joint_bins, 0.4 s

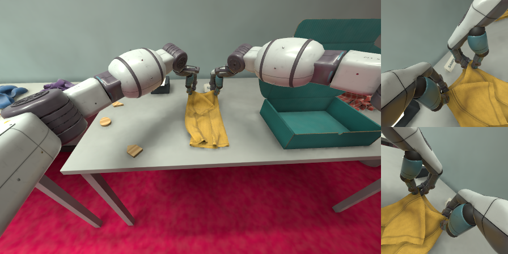R joints 127 40 -101 77 74 -45 32, 973 -212 82, 7 1 -100, 97 24 7, 0, tips 23 53 151, 31 72 155, 7 67 153. L joints 114 15 -77 64 60 -57 25, 989 -73 85, 7 -3 -100, -90 44 -7, 0, tips 24 -51 151, 31 -71 155, 6 -68 153. Torso joints 333. Base. Head -5 42. Camera 248 -7 490, 74 -7 -67, -9 -100 0

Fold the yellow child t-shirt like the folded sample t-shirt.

137 145 128 162 105 127 154 0 128 128 128 128 128 128 128 128 128 131 146 127 171 113 123 159 0 128 128 128 128 128 128 128 128 128 127 128 128 128 128 128
